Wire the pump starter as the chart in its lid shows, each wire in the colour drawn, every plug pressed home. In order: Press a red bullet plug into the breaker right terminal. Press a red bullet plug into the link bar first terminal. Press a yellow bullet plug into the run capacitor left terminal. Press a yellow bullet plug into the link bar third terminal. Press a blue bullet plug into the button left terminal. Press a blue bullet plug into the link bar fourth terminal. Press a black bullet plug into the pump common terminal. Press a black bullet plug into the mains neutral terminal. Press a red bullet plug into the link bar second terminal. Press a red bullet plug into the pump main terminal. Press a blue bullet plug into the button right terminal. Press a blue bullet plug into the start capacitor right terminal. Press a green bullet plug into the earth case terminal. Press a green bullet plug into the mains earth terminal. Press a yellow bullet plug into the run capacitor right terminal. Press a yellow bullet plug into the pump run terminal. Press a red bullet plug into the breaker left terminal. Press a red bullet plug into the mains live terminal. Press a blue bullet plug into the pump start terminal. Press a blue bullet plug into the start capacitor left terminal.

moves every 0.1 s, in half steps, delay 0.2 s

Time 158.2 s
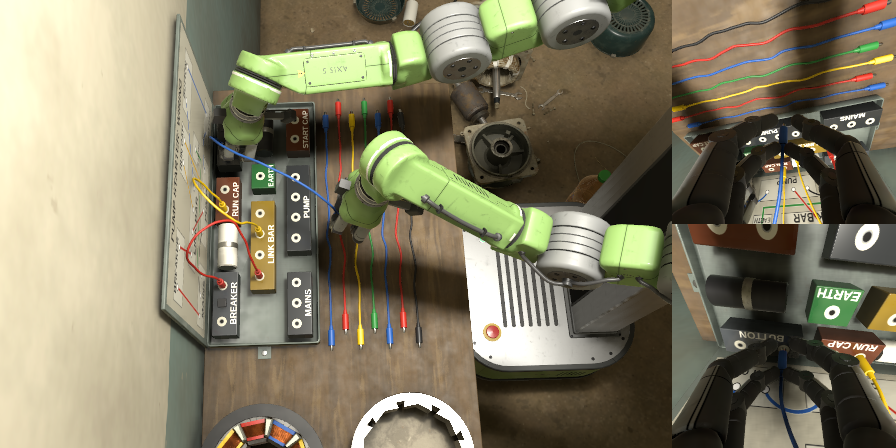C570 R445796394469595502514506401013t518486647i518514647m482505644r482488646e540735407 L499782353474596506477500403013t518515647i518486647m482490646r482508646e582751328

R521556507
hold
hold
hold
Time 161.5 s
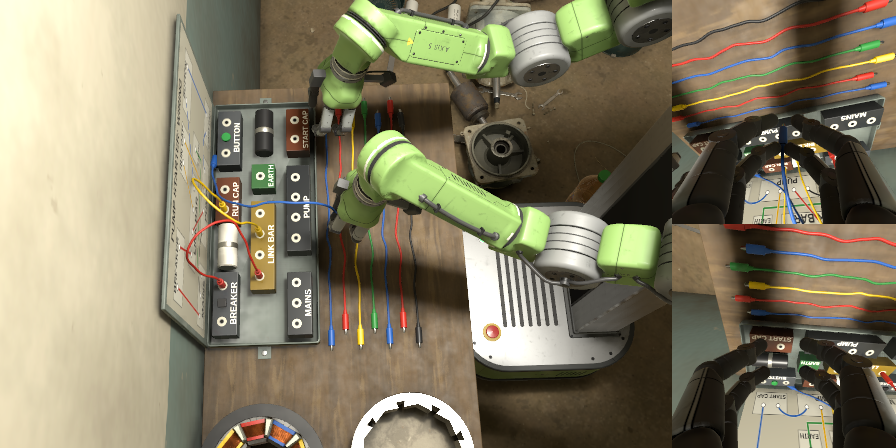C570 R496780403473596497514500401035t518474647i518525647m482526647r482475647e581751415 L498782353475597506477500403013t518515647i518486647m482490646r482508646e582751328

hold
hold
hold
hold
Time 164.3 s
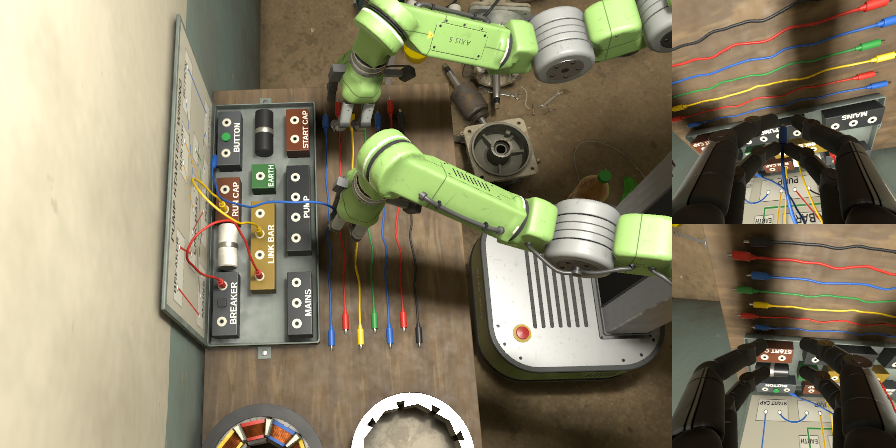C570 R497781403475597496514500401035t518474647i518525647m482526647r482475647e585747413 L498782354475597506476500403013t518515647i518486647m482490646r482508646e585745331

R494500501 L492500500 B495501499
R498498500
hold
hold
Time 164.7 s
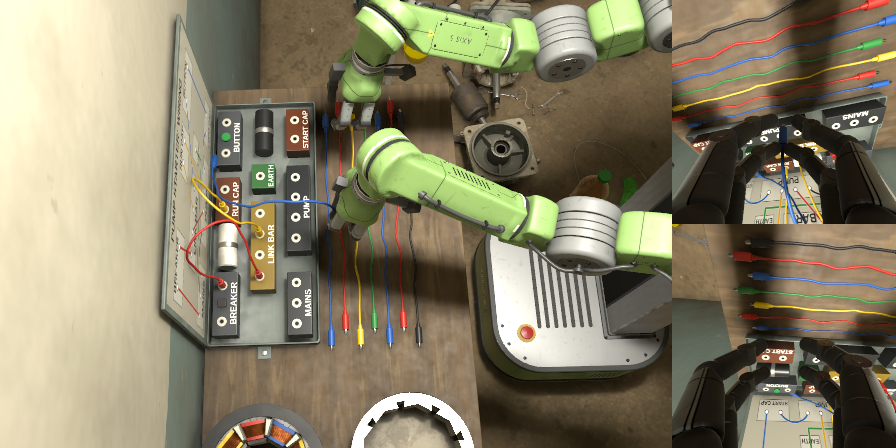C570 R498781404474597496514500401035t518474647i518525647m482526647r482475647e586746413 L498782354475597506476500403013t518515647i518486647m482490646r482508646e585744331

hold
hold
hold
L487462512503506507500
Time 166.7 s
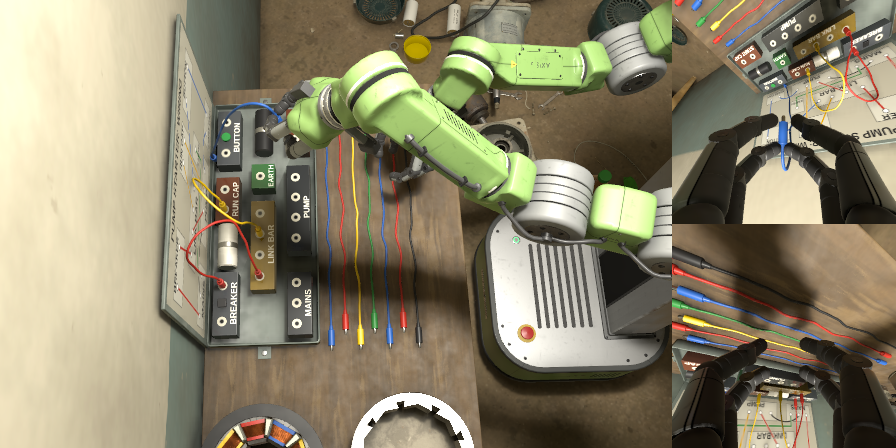C570 R522795383458587474552500414035t518474647i518525647m482526647r482475647e621761416 L477726369450582527452500412013t518515647i518486647m482490646r482508646e568721336

L507460495
L514462493
L516472491
L511486494
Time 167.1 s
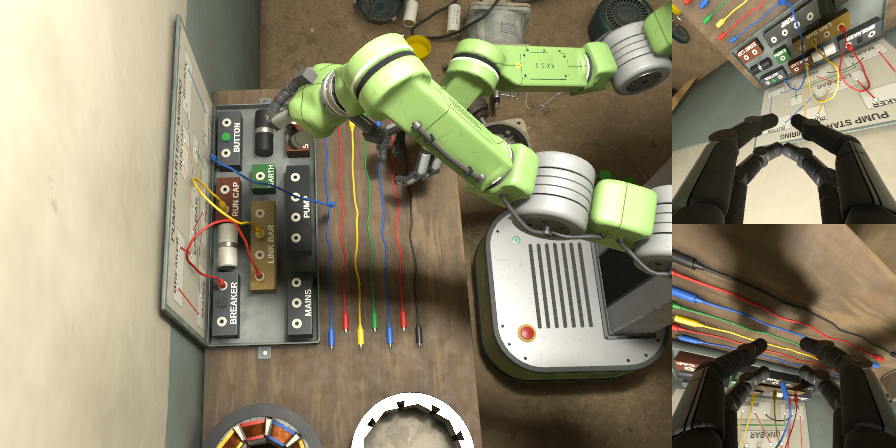C570 R522795383458587474552500415035t518474647i518525647m482526647r482475647e621761416 L479717368449582528452500412013t518515647i518486647m482492645r482505644e567716336

hold
hold
L511536484498494491500t500499500m500496501r500504501
L521572470494488480500t500504500i500495500m500489501r500514502
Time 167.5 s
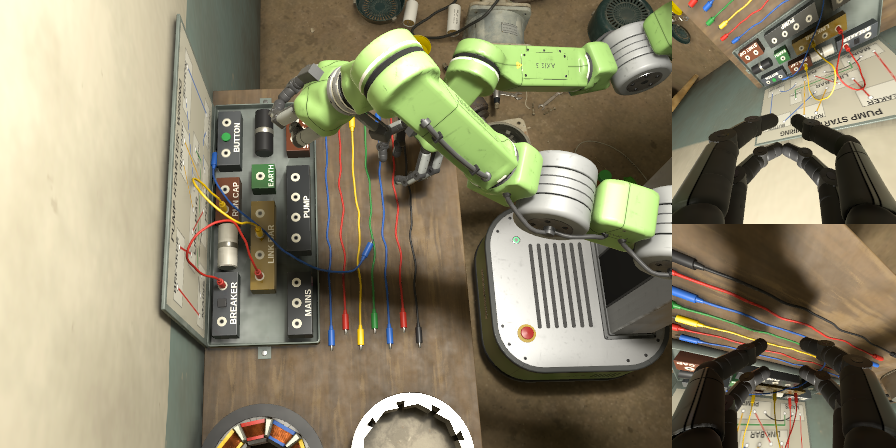C570 R522795383458587474552500415035t518474647i518525647m482526647r482475647e621761416 L480716368450582527452500412013t518515647i518486647m482492645r482505645e567715336

L524588462493486476500m500489501
L526584463493484476500
L526588463493484476500
L524588462493486476500
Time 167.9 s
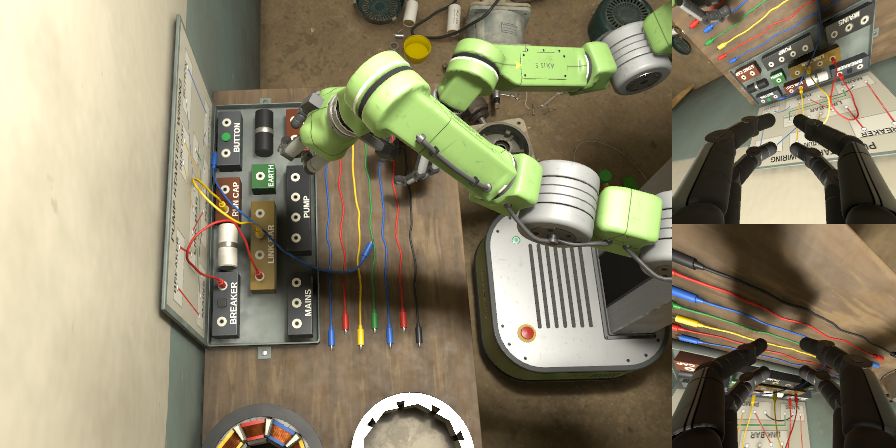C570 R522795383458587474552500415035t518474647i518525647m482526647r482475647e621761416 L484732361460590519461503408021t518518647i518481647m482482646r482518646e570721334

L524588462493486476500
L524588464493484476500
L524588464493484476500
L522586464492486478500
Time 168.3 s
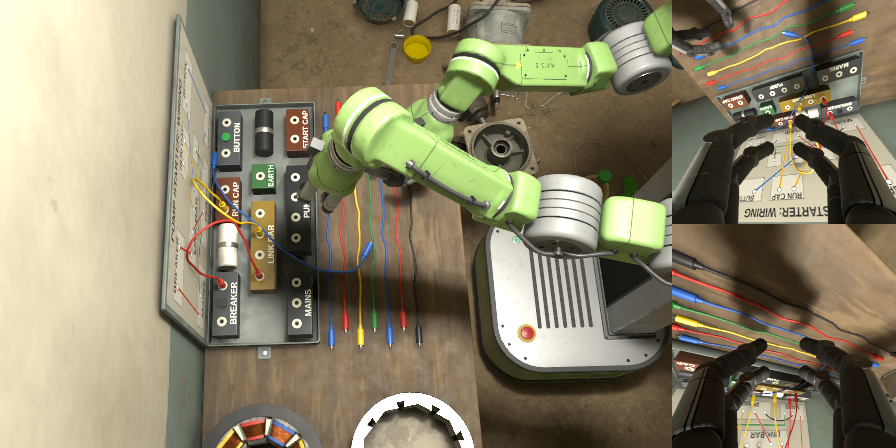C570 R522795383458587474552500415035t518474647i518525647m482526647r482475647e621761416 L490751353475596511472504404022t518519647i518481647m482481646r482519647e572727331

L520586463492486478500
L519588467494486478500
L512586472495490483500
L505584475495492487500
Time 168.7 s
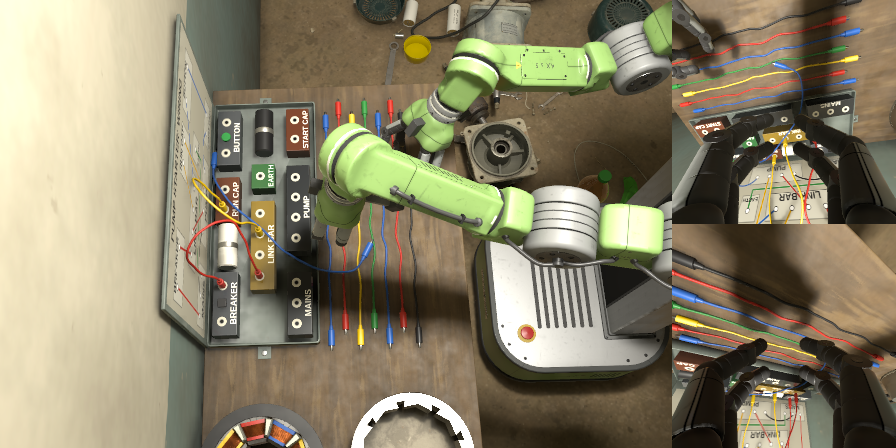C570 R522795383458587474552500415035t518474647i518525647m482526647r482475647e621761416 L494770345490599505483503402022t518519647i518481647m482481646r482519647e573731329

L501582478496492489500
L500582480496492489500
L500580482498494491500
L500576482497494493500
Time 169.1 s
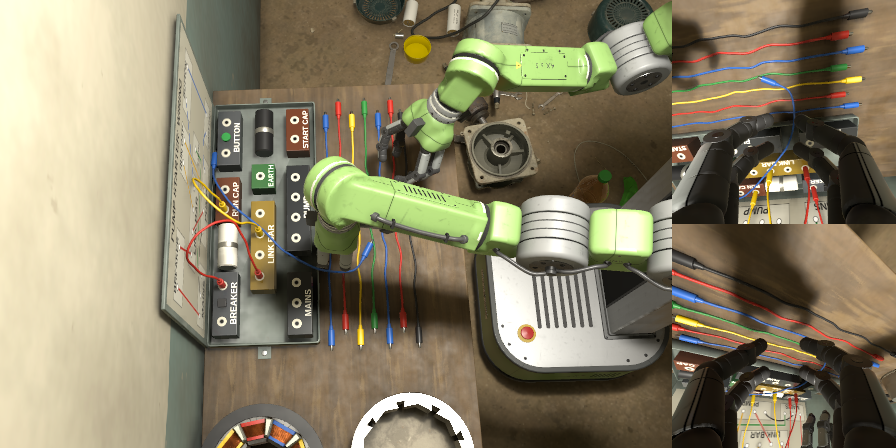C570 R522795383458587474552500415035t518474647i518525647m482526647r482475647e621761416 L494788340500600501489501401022t518519647i518481647m482481646r482519647e570736328

L499566485497496495500
L500554490499496496500
L501540494
L502530498
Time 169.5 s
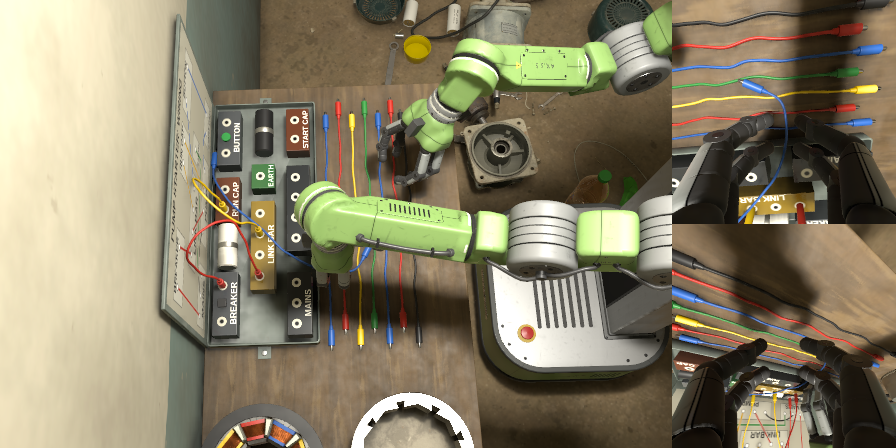C570 R522795383458587474552500415035t518474647i518525647m482526647r482475647e621761416 L494804337506600500492500400022t518519647i518481647m482481646r482519647e567737327

L502528500
L502526500
L502514500
hold
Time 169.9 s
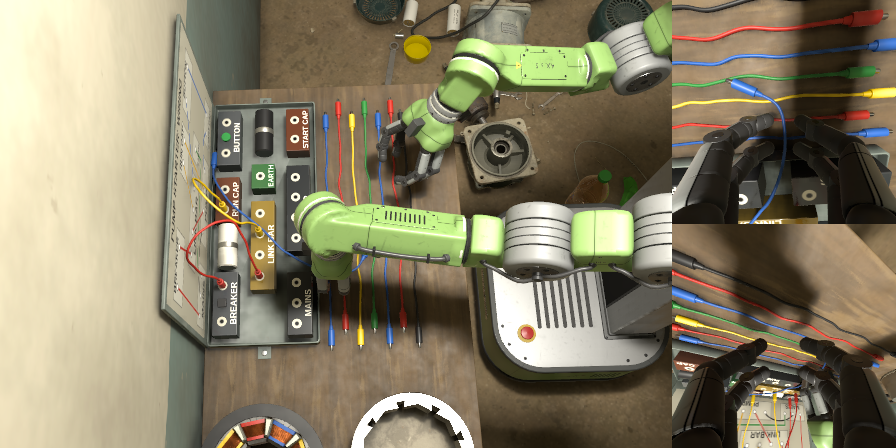C570 R522795383458587474552500415035t518474647i518525647m482526647r482475647e621761416 L494810337505600500492500400022t518519647i518481647m482481646r482519647e567738327

hold
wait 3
L502498498
hold
hold
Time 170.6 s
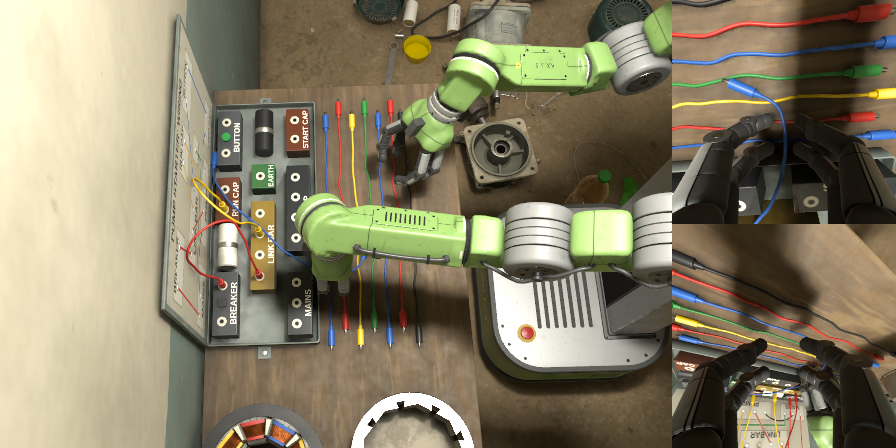C570 R522795383458587474552500415035t518474647i518525647m482526647r482475647e621761416 L494810337505600500492500400022t518519647i518481647m482481646r482519647e567738327

hold
Lm500520494r500480494
hold
hold
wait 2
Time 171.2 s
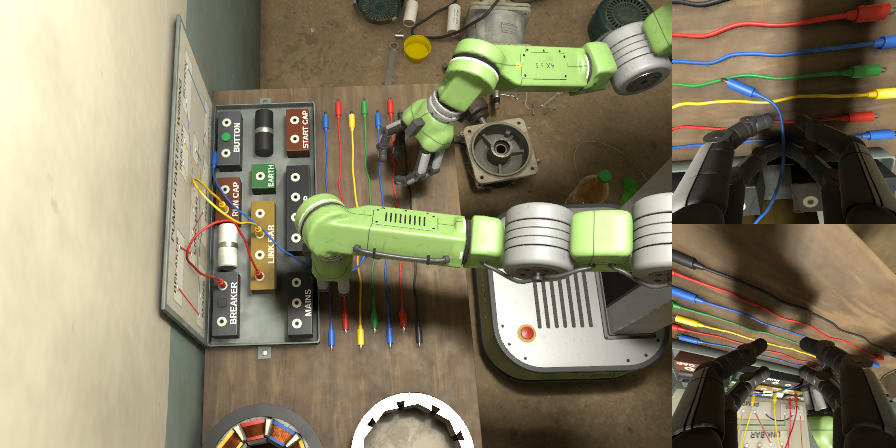C570 R522795383458587474552500415035t518474647i518525647m482526647r482475647e621761416 L494810337505600500492500400022t518519647i518481647m482492644r482508644e567738327

hold
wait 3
L504480501
L506464501
L505456503
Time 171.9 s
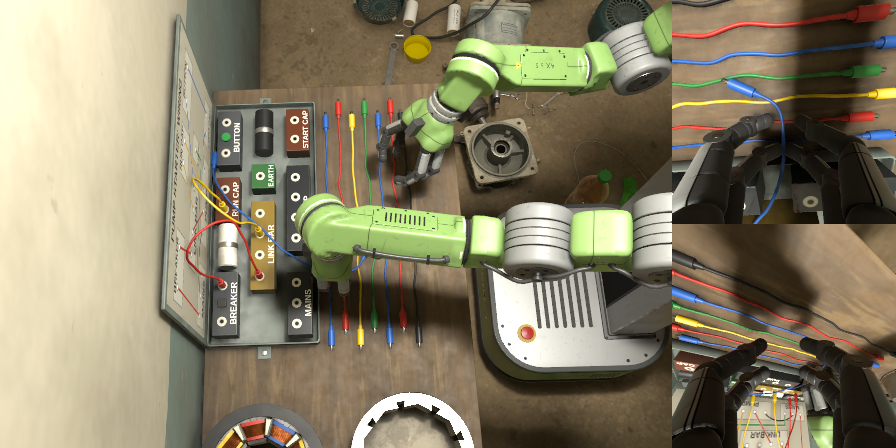C570 R522795383458587474552500415035t518474647i518525647m482526647r482475647e621761416 L494809337505600500492500400022t518519647i518481647m482492644r482508644e567738327

L505456503498502500500
L501450506500504502500
L500450508501504504500
L498444512502506509500
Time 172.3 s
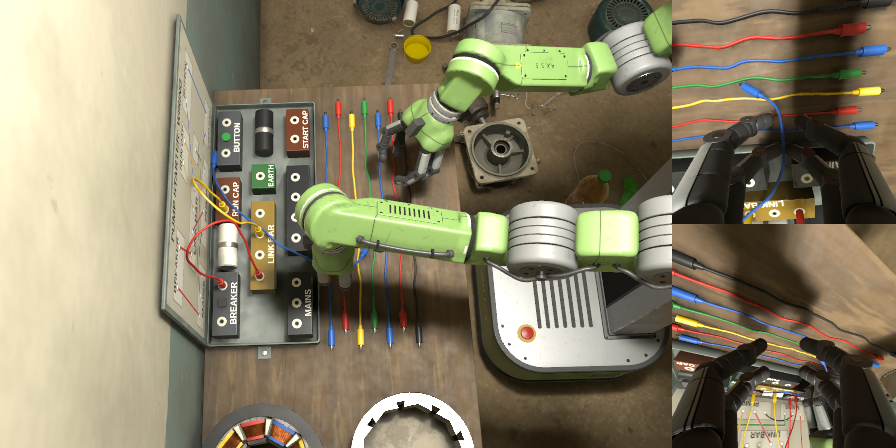C570 R522795383458587474552500415035t518474647i518525647m482526647r482475647e621761416 L494798338504600500491500400022t518519647i518481647m482492644r482508644e568737327

L497438514503508513500
Re498502500 L494434519505510515500e512488502
L490434520505512515500
L485434525505512515500
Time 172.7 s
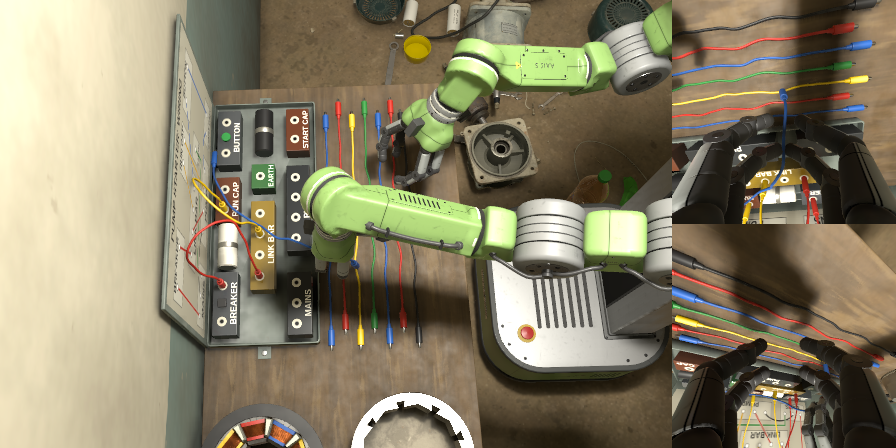C570 R522795383458587474552500415035t518474647i518525647m482526647r482475647e621762416 L493787341495600502486501401022t518519647i518481647m482492644r482508644e571736328

L480436528505512517500
L477432530505512517500
L477434530505512517500
L475434534507512518500
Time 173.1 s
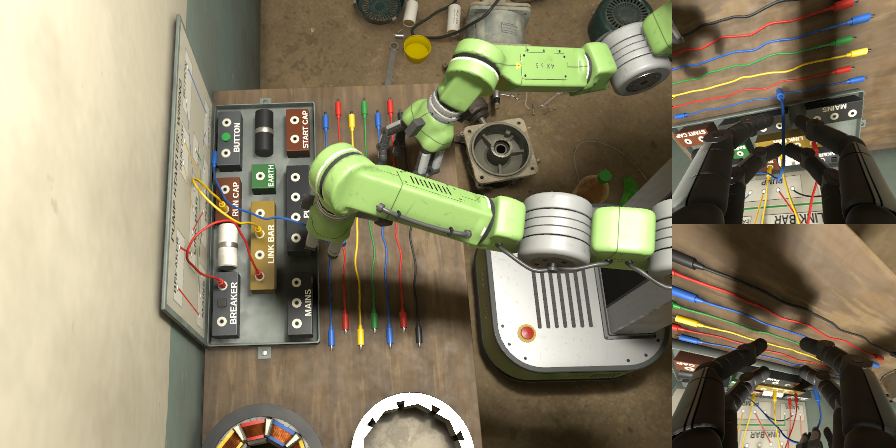C570 R522795383458587474552500415035t518474647i518525647m482526647r482475647e621762416 L488774347484598506477502403022t518519647i518481647m482492644r482508644e571733330

L472440537507512518500
L468442538505512517500
L465444540505512517500
L465446542507510518500
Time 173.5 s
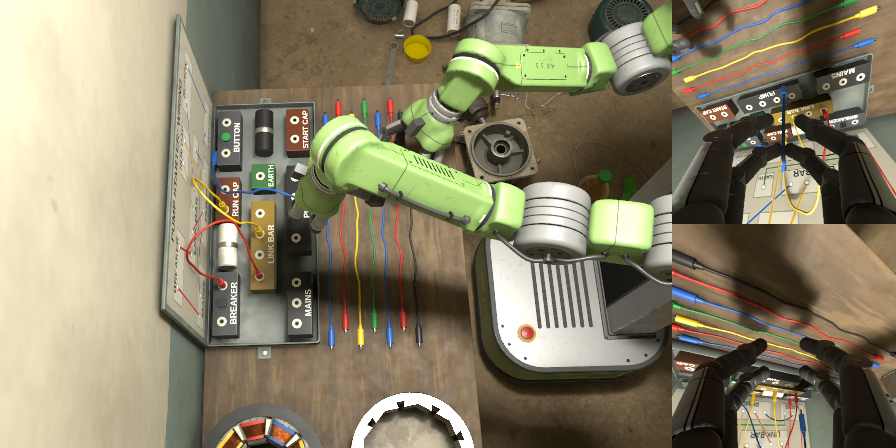C570 R522795383458587474552500415035t518474647i518525647m482526647r482475647e621762416 L480759356471595512467502406022t518519647i518481647m482492644r482508644e569729332

L464446544507510518500
L467448542505512517500
L467448540505512517500
L470452537505510515500
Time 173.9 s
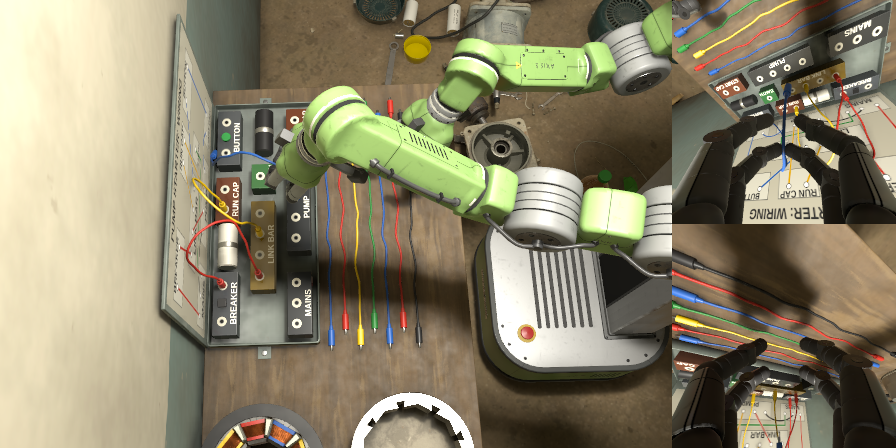C570 R522795383458587474552500415035t518474647i518525647m482526647r482475647e621762416 L472749365462590518459501409022t518519647i518481647m482492644r482508644e565724335

L473456533503508513500
L475462530504506509500
L476464526505504507500
L481468523503504507500
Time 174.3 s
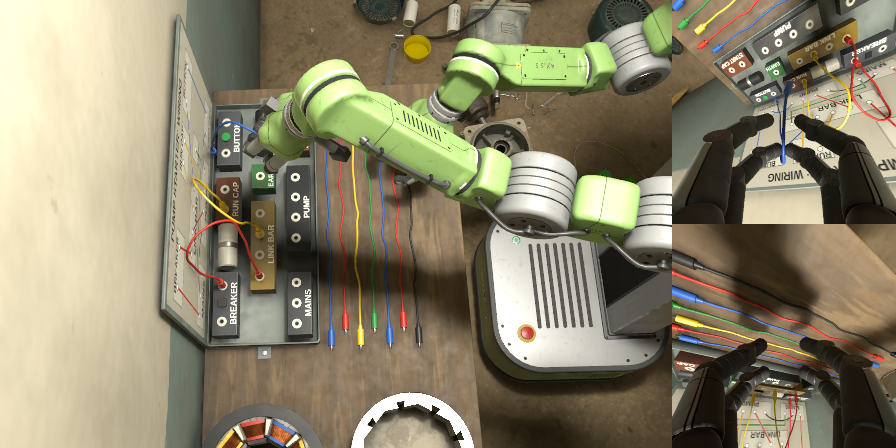C570 R522795383458587474552500415035t518474647i518525647m482526647r482475647e621762416 L466741372456587523454500411022t518519647i518481647m482492644r482508644e561719338

L484468519501504506500
L491470512501502504500
L496470507
L500472502
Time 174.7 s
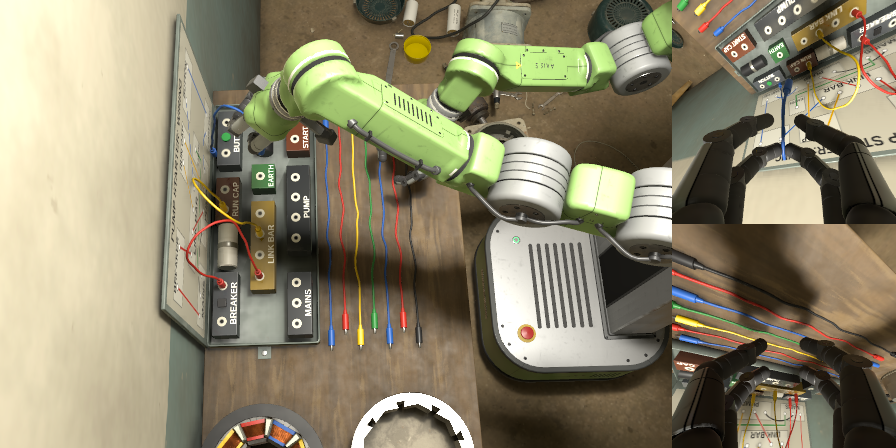C570 R522795383458587474552500415035t518474647i518525647m482526647r482475647e621762416 L462734376454585525452500412022t518519647i518481647m482492644r482508644e559713340

L500472500
L500474500
L500474502
L500472502
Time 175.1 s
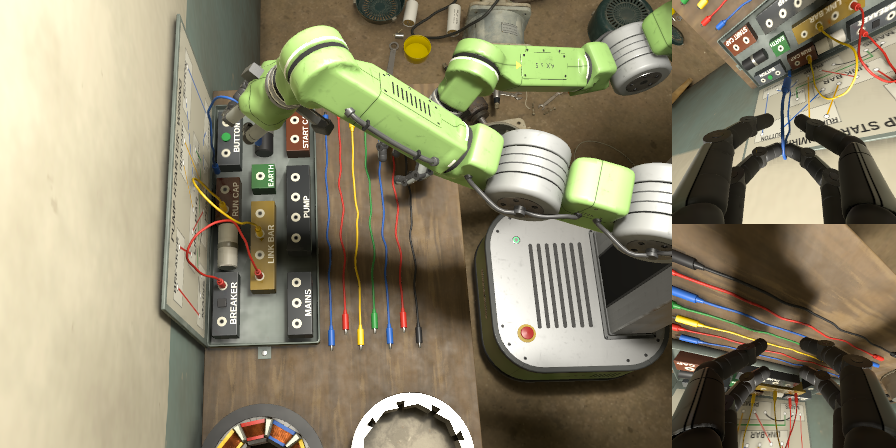C570 R522795383458587474552500415035t518474647i518525647m482526647r482475647e621762416 L461728377453585525452500412022t518519647i518481647m482492644r482508644e558709341

L502474502
L502482500
hold
hold
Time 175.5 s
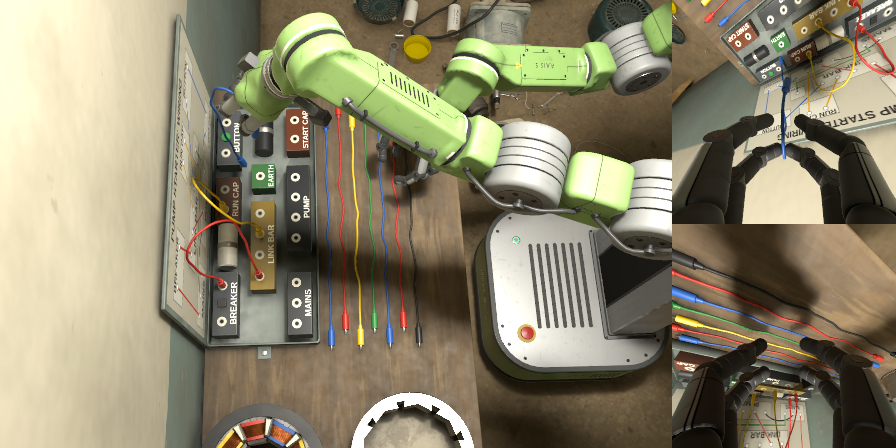C570 R522795383458587474552500415035t518474647i518525647m482526647r482475647e621762416 L461724377453585525452500412022t518519647i518481647m482492644r482508644e557706341

hold
hold
hold
hold
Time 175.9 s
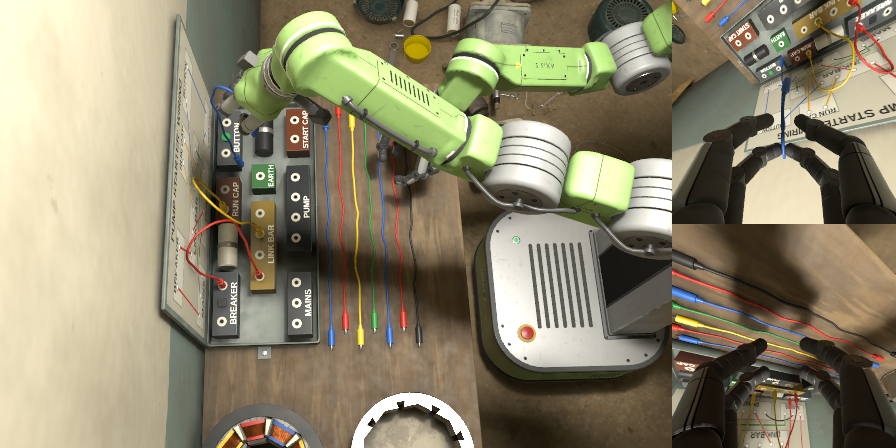C570 R522795383458587474552500415035t518474647i518525647m482526647r482475647e621762416 L461724377453585525452500412022t518519647i518481647m482492644r482508644e557706341

hold
hold
hold
hold
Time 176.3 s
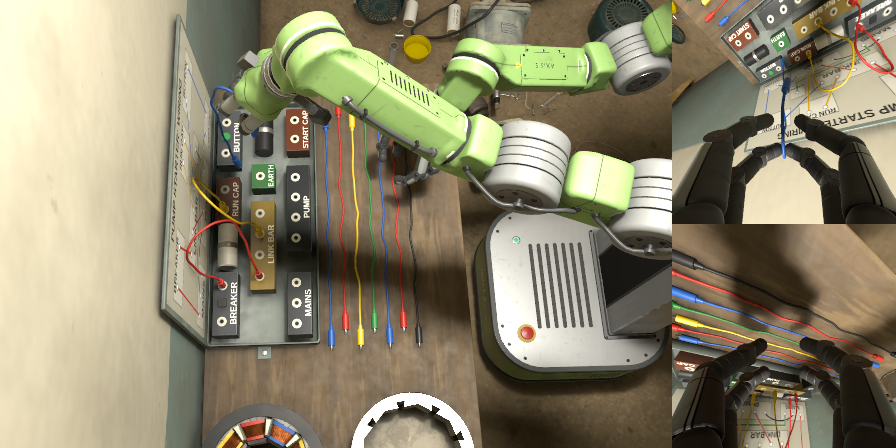C570 R522795383458587474552500415035t518474647i518525647m482526647r482475647e621762416 L461724377453585525452500412022t518519647i518481647m482492644r482508644e557706341

hold
hold
hold
hold
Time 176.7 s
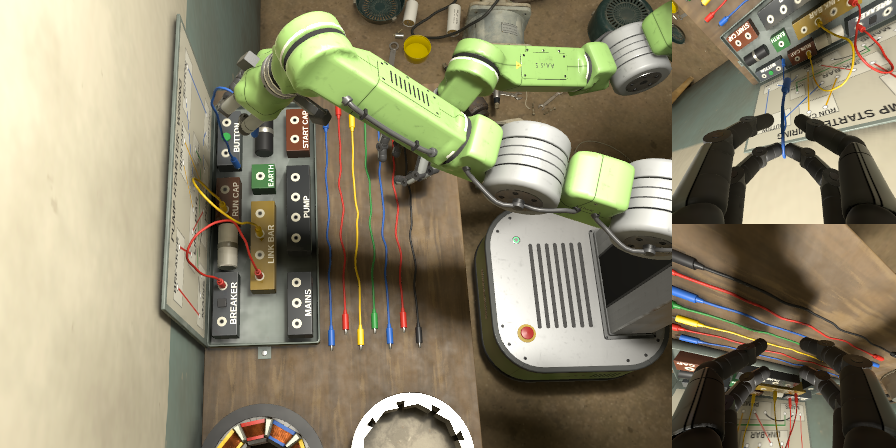C570 R522795383458587474552500415035t518474647i518525647m482526647r482475647e621762416 L461724377453585525452500412022t518519647i518481647m482492644r482508644e557706341

hold
hold
hold
hold
L507484495498500498500
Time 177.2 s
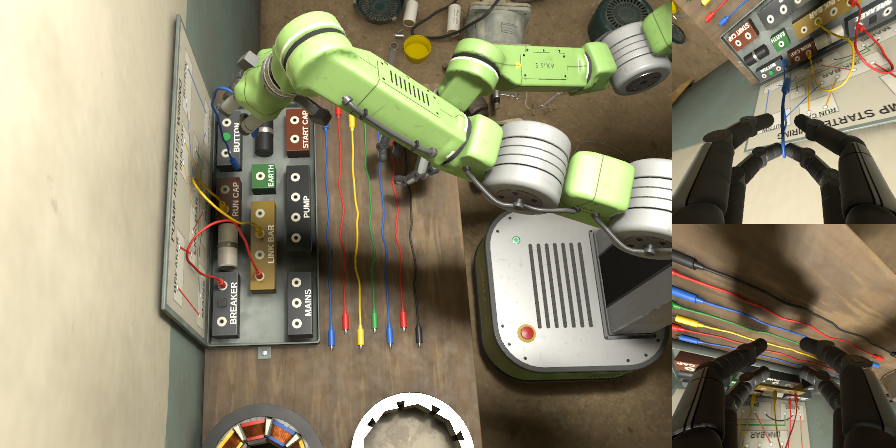C570 R522795383458587474552500415035t518474647i518525647m482526647r482475647e621762416 L461724377453585525452500412022t518519647i518481647m482492644r482508644e557706341

L514470493
L520466490499500496500
L529478488
L537486481
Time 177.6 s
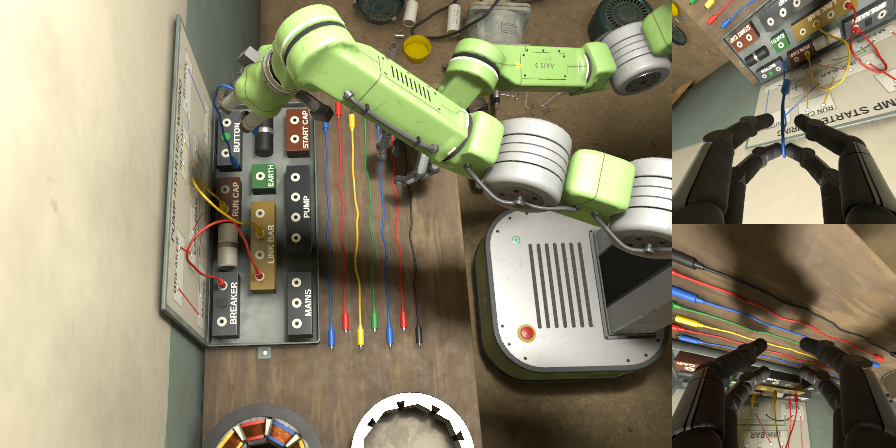C570 R522795383458587474552500415035t518474647i518525647m482526647r482475647e621762416 L464720376455586524452500412022t518519647i518481647m482492644r482508644e556703341

L543494478
L545496479
L547498479
L547500479
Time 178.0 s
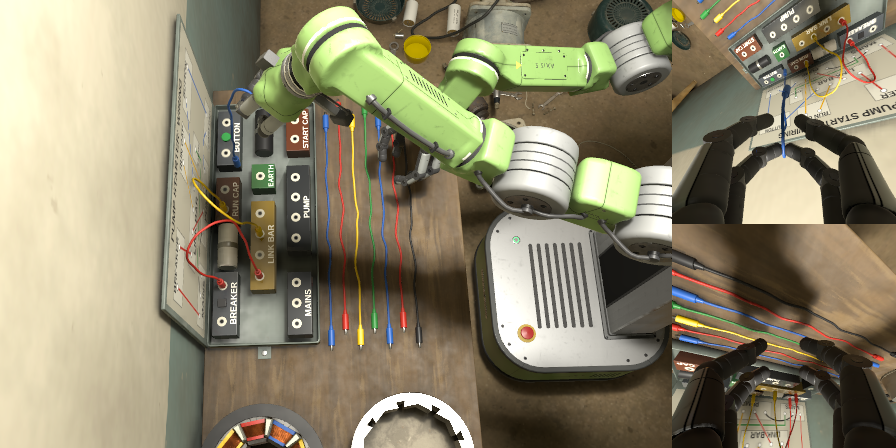C570 R522795383458587474552500415035t518474647i518525647m482526647r482475647e621762416 L471718372455586524452500412022t518519647i518481647m482492644r482508644e560708339

L547500479
L547500479
L548500477498500498500
L548500477
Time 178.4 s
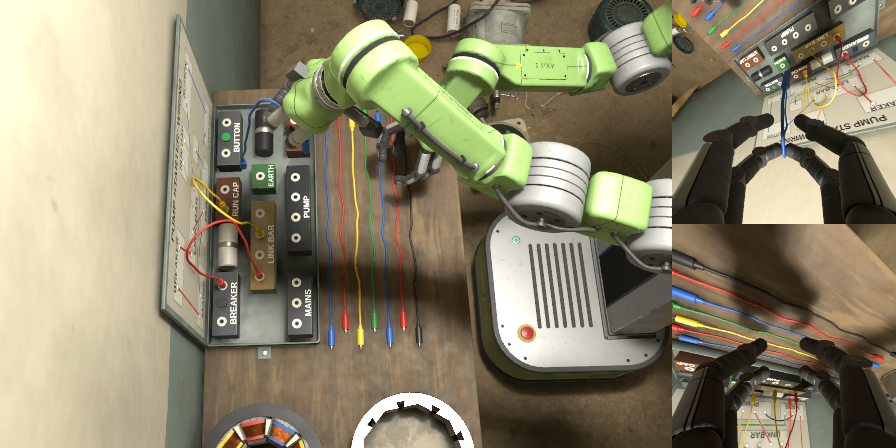C570 R522795383458587474552500415035t518474647i518525647m482526647r482475647e621762416 L482718367455586524452500412022t518519647i518481647m482492644r482508644e566714337

L547498479
Re498502500 L547498479e533510487
L547500479
L547500479
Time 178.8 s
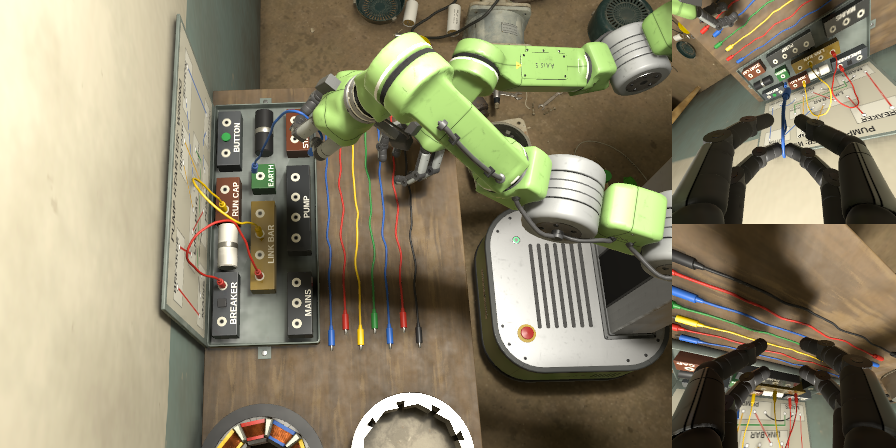C570 R522795383458587474552500415035t518474647i518525647m482526647r482475647e621762416 L491718363455586524452500412022t518519647i518481647m482492644r482508644e572717334

L545502481
L541508482
L536514483
L531520486
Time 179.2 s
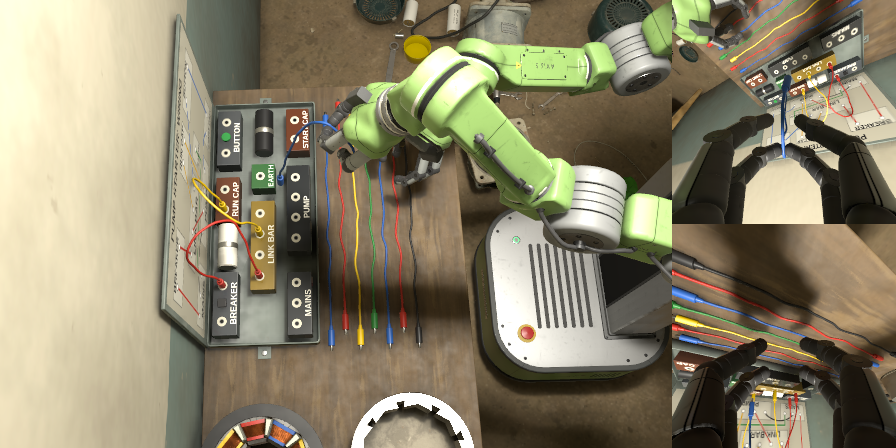C570 R522795383458587474552500415035t518474647i518525647m482526647r482475647e621762416 L500720359456586524452500412022t518519647i518481647m482492644r482508644e579720331

L527522487
L527524487
L527522487
L518512493
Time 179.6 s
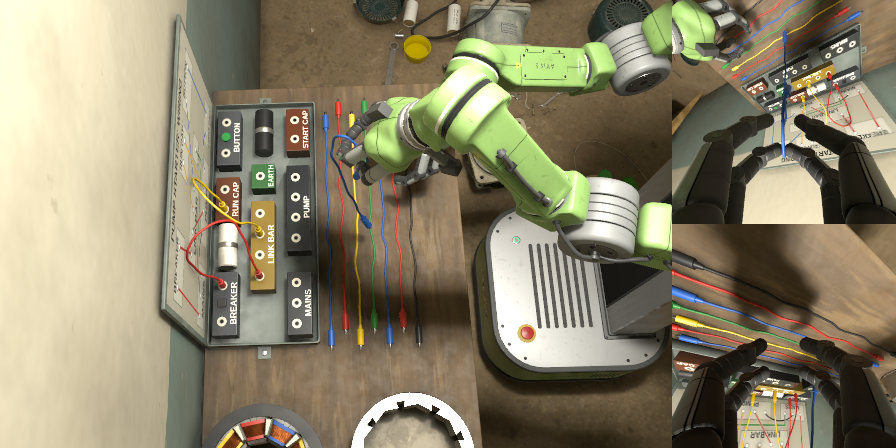C570 R522795383458587474552500415035t518474647i518525647m482526647r482475647e621762416 L505725356456586524452500412022t518519647i518481647m482492644r482508644e585725329

L509504498
hold
hold
hold
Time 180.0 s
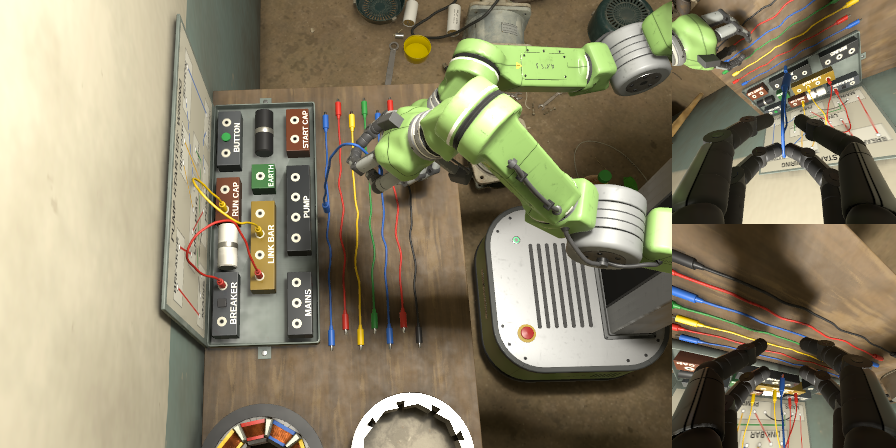C570 R522795383458587474552500415035t518474647i518525647m482526647r482475647e621762416 L507726355456587524452500412022t518519647i518481647m482492644r482508644e587727329

L502498500
hold
hold
hold
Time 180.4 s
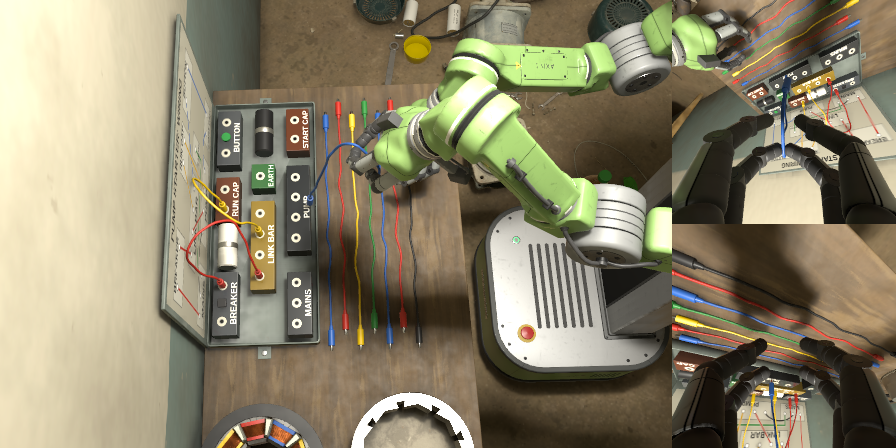C570 R522795383458587474552500415035t518474647i518525647m482526647r482475647e621762416 L507726356456587524452500412022t518519647i518481647m482492644r482508644e587727329

hold
hold
hold
hold
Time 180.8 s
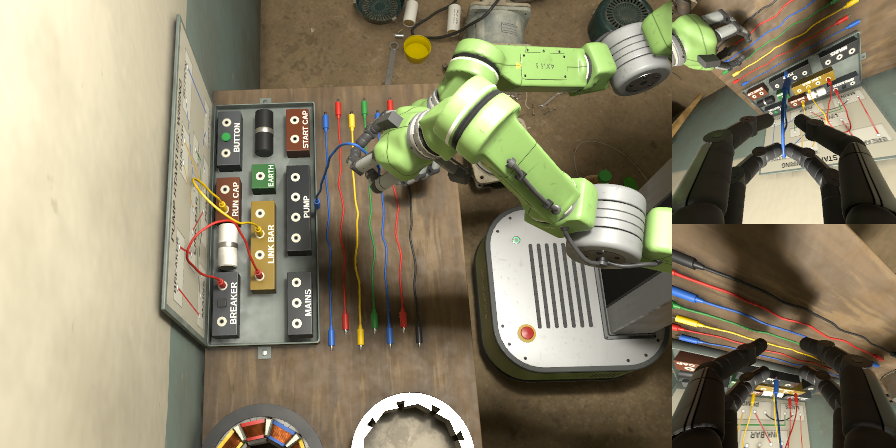C570 R522795383458587474552500415035t518474647i518525647m482526647r482475647e621762416 L507726356456587524452500412022t518519647i518481647m482492644r482508644e587727329

hold
hold
hold
hold
